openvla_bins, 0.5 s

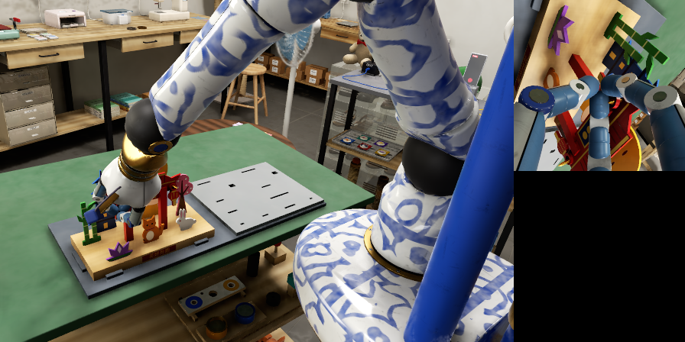R -240 69 749, -42 51 75, -47 -83 31, 3, tips 0 -9 147, 9 5 147, -8 5 147. Base. Camera 1334, 9 -88 -47

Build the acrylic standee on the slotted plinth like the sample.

125 126 131 128 128 128 4 128 128 128 128 128 128 128 128 128 128 128 128
